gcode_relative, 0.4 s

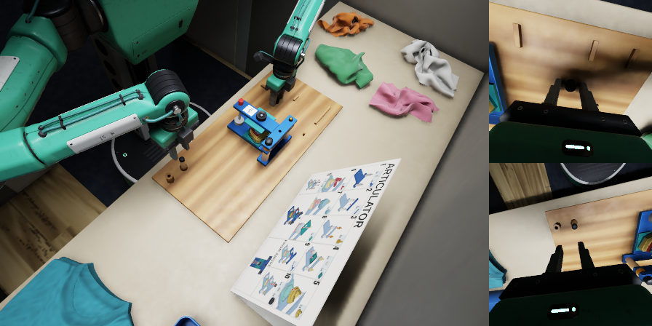R 456 -249 951, 0 -1 -100, 0 100 -1, 31. L 488 170 826, 0 0 -100, -1 100 0, 38. Base. Camera 805 -487 1612, -26 42 -87, 77 63 7

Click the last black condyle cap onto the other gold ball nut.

T2 G91 G1 X-0.1 Y-0.1 Z0.4 A0.1 B0.1 C-0.1 S0.0
